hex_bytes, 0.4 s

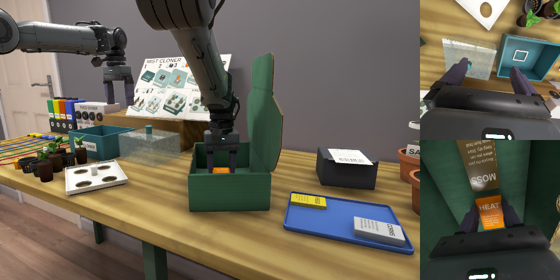R 29 268 681, 0 100 0, -100 0 -1, 52. L -321 79 900, 0 100 0, -85 0 53, 94. Base. Camera 294, 0 24 97, 100 2 0

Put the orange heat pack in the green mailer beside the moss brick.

8027FB8357FE7FF802559800800800800800800000800800800
